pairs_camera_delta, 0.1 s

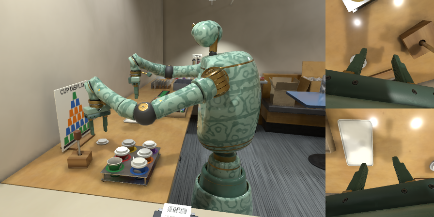R -162 -80 1439, 0 96 28, 5 28 -96, 55. L -300 104 1093, 1 96 28, -75 19 -63, 55. Base. Camera 518, -1 -96 -28

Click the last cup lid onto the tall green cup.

R: position x=+0 y=+0 z=+0 rotation rx=-0.1 ry=+0.0 rz=+0.0 | L: position x=-14 y=-13 z=+50 rotation rx=+0.0 ry=-0.1 rz=+0.5 | base forward=+0 left=+0 turn_left=+0.0
